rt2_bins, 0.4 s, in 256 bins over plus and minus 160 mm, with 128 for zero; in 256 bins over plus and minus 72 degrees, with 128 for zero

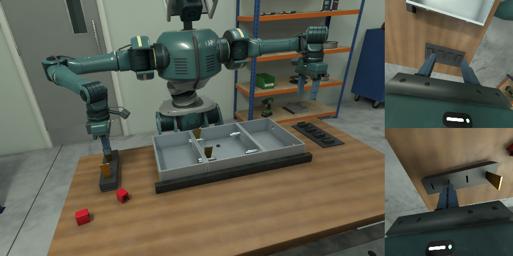R 346 -386 76, -1 -1 -100, 100 -1 -1, 2. L 372 366 187, 1 -1 -100, -100 0 -1, 60. Base. Camera 1100 -258 489, -87 20 -44, 25 97 -5

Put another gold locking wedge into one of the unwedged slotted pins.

0 128 128 156 128 128 128 255 128 128 128 128 128 128 116 128 128 128
